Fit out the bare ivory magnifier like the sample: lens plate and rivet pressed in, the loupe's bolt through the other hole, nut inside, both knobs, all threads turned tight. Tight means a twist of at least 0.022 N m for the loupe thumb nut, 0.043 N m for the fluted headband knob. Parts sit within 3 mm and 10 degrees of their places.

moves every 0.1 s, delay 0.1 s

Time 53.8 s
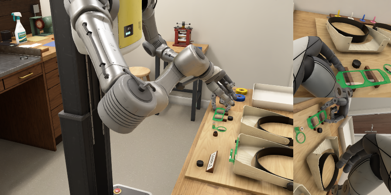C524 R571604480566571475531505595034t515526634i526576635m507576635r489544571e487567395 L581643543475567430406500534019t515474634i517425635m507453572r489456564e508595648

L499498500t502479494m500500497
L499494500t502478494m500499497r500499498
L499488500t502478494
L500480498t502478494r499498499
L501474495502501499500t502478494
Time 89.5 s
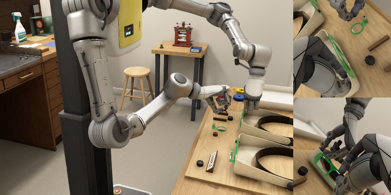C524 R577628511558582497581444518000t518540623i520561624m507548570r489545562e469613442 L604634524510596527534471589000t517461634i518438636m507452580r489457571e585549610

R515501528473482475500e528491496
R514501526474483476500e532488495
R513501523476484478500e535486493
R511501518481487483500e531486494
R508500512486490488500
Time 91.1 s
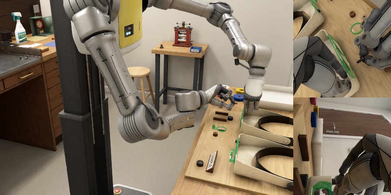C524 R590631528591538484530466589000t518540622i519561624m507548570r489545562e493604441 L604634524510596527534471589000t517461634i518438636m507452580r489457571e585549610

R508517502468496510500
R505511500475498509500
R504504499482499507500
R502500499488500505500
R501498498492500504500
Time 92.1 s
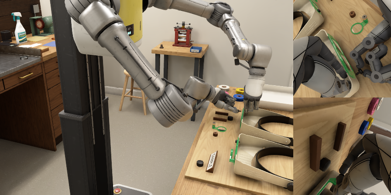C524 R595639528585540466525526593000t518540622i519561624m507548570r489545562e514592444 L604634524510596527534471589000t517461634i518438636m507452580r489457571e585549610

R500499499501502500500
R501499499501505501500
R501499499
R501499499
R501499498
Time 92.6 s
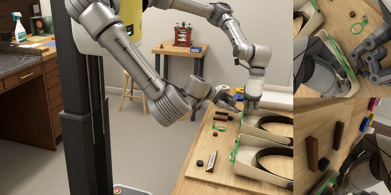C524 R596639528583541463529525592000t518540622i519561624m507548570r489545562e514592446 L604634524510596527534471589000t517461634i518438636m507452580r489457571e585549610

R501499498
R501499499
hold
hold
R500499499
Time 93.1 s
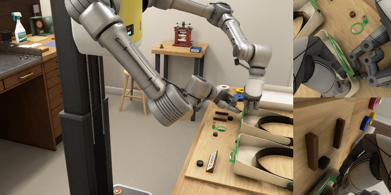C524 R597639527583541462529525592000t518540622i519561624m507548570r489545562e514592446 L604634524510596527534471589000t517461634i518438636m507452580r489457571e585549610

hold
R501499499t500506498
R501499499t500506498
R501499499t500506498
R501499498t500506498
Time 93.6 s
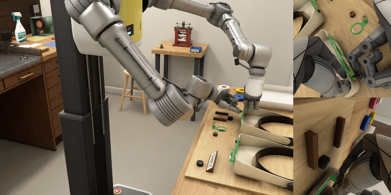C524 R598639527583541462529525592000t518540622i519561624m507548570r489545562e515592446 L604634524510596527534471589000t517461634i518438636m507452580r489457571e585549610

R501499498t500506498
R501499498t500506498
Rt500506498
R500499499t500506498
Rt499506498
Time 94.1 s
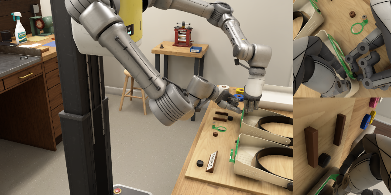C524 R599639527583541463529525592000t518540622i519561624m507548570r489545562e515592446 L604634524510596527534471589000t517461634i518438636m507452580r489457571e585549610

Rt499506498
Rt499506498
Rt499506498
Rt499506498
Rt500504498i501495498
Rt500501499i500498499 Li499501500
Rt500499500i500501500
hold
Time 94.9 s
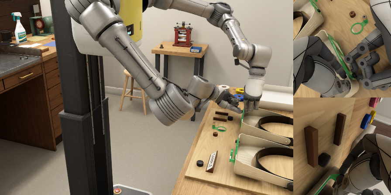C524 R599639526583541462529525592000t518540622i519561624m507548570r489545562e515592446 L604634524510596527534471589000t517461634i517439636m507452580r489457571e585549610

Rt500499500i500502500
Rt500498500
Rt499497500i499503500m500500502r500500501
Rt500498500m500499506r500499505
R497498500m500499507r500499506
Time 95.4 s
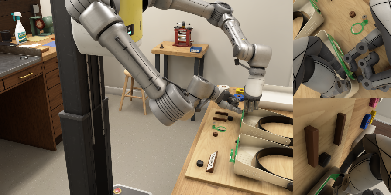C524 R599639526583541462529525592003t517537622i518564624m507548571r489545563e515592446 L604634524510596527534471589000t517461634i517439636m507452580r489457571e585549610

R489495503t500496500i500504499r500499506
R480491504t499494500i499505499m500499503r500499504e498500497
R470483498m500500502e495499487
R463477488m500500502e491498477 L498497500t500501500i500498500
R459473478502502500500i500501500m500501502r500500501e484499471 L499489499t499504500i499495500
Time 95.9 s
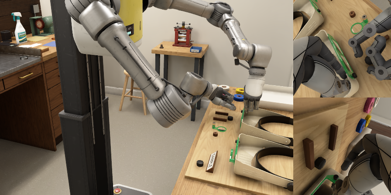C524 R590634527583541463529525592011t516531622i518570623m507546578r489543571e513592443 L604634524510596527534471589000t517461634i517439636m507452580r489457571e585549610

R461472472505506501500e479501471 L501479498500497499500t499507500i499491499
R469479472513514504500e473510480 L501478499498486499500t498509500i499489500
R479488474521522507500e467519492 L499484501496474498500t498510500i499489500
R486494476526527508500e464524501 L497491503494465498500t499508500i500493500
R488495477527529508500e463524505 L496494504493461497500
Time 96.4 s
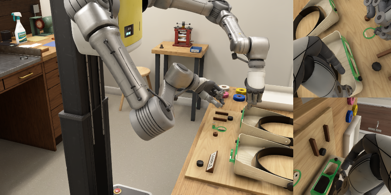C524 R574625513570556457548507587013t516531622i518571624m507547580r489543571e501595432 L604626524505597525510474596017t515472635i516426636m507452581r489457571e584546615

R488496476528530509500e463523507 L496496503493459496500
R488496474528530509500e464520509 L495496503493459496500
R488497473528530508500e464519510 L495497502493459496500
R488497472528529508500 L494497502493459497500
R488497472528529508500 L494497503493459497500
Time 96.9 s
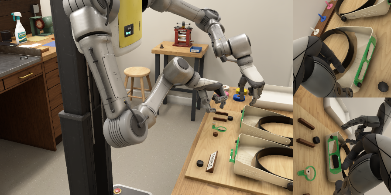C524 R567624501537586465586483548013t516531622i518571624m507547580r489543571e482606435 L602624525496599513442487580021t514475634i516424635m507452581r489457571e575559625

R488497472528530509500 L495498503494460496500
R488498472528530509500 L495503502496468497500
R488499472528529508500e471511515 L496509501497478498500
R489499474525526507500 L497513501499488499500
R490499478521522506500 L497513500
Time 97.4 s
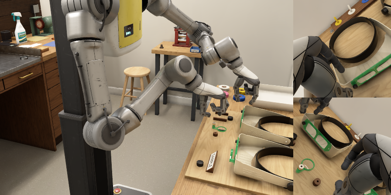C524 R560624488513599501599487491013t516531622i518571624m507547580r489543571e465614442 L600626526496600501407496537021t514475634i516424635m507452581r489457571e566575624

R492499484515516505500 L498508500
R494500489511512504500
R496500493507508502500 L499500500
R496499494505505501500
R497499497502503501500
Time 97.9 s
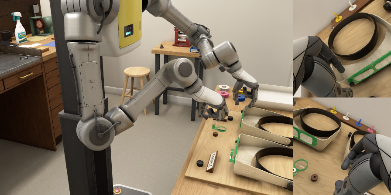C524 R557624482509597522594499466013t516531622i518571624m507547580r489543571e457616448 L600629526496600501407496536021t514475634i516424635m507452581r489457571e565578623

hold
hold
Li500499500
Lt499504500i500494501m499501504
Lt498514502i502483503m499496523
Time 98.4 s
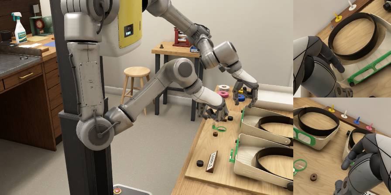C524 R557624482509597523593500464013t516531622i518571624m507547580r489543571e456616449 L600629526496600502407496536021t514475634i517423635m507452581r489457571e565578623

Lt496526501i505474501m498473545
Lt496528498i508475498m499447546
Lt497520497i507482497m501446527
Lm503462507
hold
